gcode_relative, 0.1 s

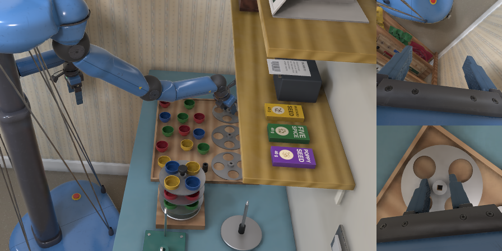R 760 -211 870, 48 12 -87, 25 -97 1, 37. L 180 207 871, 1 0 -100, 0 100 0, 94. Base. Camera -247 -1395 2085, 42 63 -65, 85 -52 5

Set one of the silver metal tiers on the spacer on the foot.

T1 G91 G1 X0.0 Y0.0 Z0.0 A0.0 B0.0 C0.0 S16.8
